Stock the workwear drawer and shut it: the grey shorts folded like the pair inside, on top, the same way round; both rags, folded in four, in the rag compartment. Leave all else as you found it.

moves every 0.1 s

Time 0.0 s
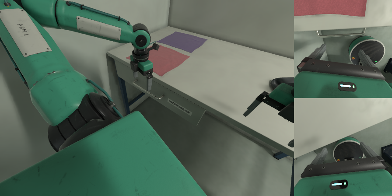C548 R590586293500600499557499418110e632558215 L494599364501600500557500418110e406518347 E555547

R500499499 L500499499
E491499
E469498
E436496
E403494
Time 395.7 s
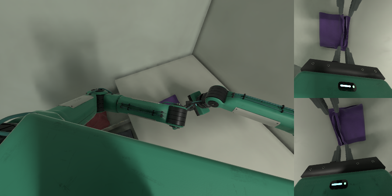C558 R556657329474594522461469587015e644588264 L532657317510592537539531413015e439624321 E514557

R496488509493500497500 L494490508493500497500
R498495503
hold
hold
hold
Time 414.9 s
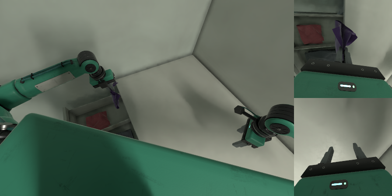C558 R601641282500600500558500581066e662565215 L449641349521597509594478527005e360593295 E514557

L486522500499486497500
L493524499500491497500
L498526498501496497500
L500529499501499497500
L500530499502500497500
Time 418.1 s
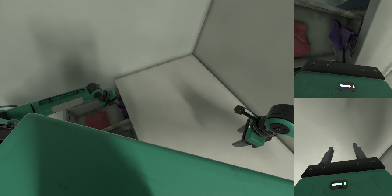C558 R601641282500600500558500581066e661565215 L450683352539590518582457537005e361607283 E514557

L495510497501499498500
L493508497501499498500
L491508496501500497500
L489507495502500497500
L488506494
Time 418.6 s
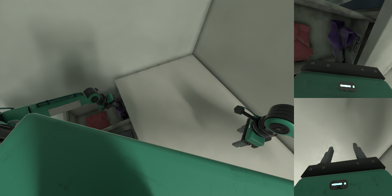C558 R601641282500600500558500581066e661565215 L446688350543588520580452537005e359605280 E514557

L487506493501500498500
L487506493501500498500
L487506493501500498500
L488507494501500497500
L488508494501500497500
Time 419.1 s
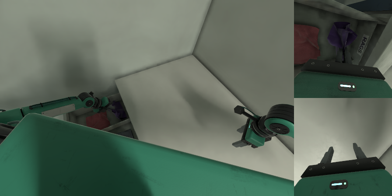C558 R601641282500600500558500581066e661565215 L439692347547586522578449536005e356601277 E514557

L489509494501500497500
L489510494502500496500
L490510495502500496500
L490511495502500497500
L491511495501500497500
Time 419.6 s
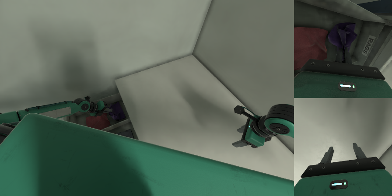C558 R601641282500600500558500581066e661565215 L434698344552582524575443534005e354599274 E514557

L494507497501500498500
hold
hold
L500499499
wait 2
L499503498501500498500
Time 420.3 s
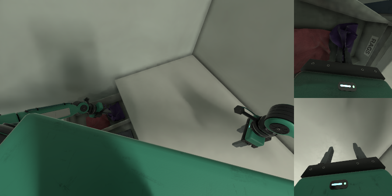C558 R601641282500600500558500581066e661565215 L432700344553581525574441534005e354600274 E514557

L498507498501500496500
L497508498502500495500
L497508498502500495500
L497509497502500496500
L496508498502500496500
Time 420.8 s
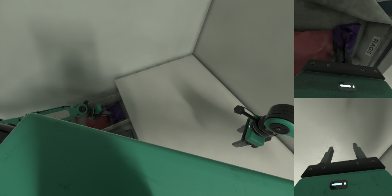C558 R601641282500600500558500581066e661565215 L431705343559576527569435532005e355604270 E514557

hold
L499501499
hold
hold
hold
L500499499501500500514
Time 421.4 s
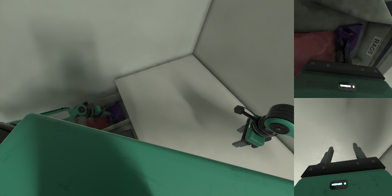C558 R601641282500600500558500581066e661565215 L430706343561575527568433531005e356606268 E514557

L501498499501500499506
hold
L500498499500500499505
L500498500
L500498500
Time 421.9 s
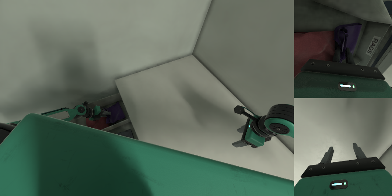C558 R601641282500600500558500581066e661565215 L430706343562574528567432531017e356606267 E514557

L498498499
L495498497
L490497495
L487497493
L485498492
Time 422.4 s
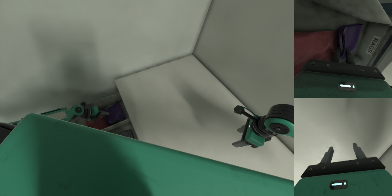C558 R601641282500600500558500581066e661565215 L426705341562574528567432530017e354604265 E514557

L485498492
L486496494
L489496494
L491495495499500502500e494487503
L492493496499500504500e492481510
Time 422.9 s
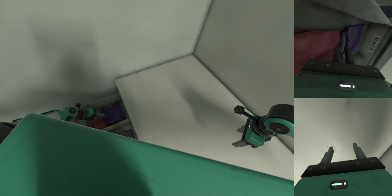C558 R601641282500600500558500581066e662565215 L420703338561574528568433531017e352600263 E514557

L492489496498500505500
L493486496498500505500
L494484497498500505500
L496485497498500504500
L498489498
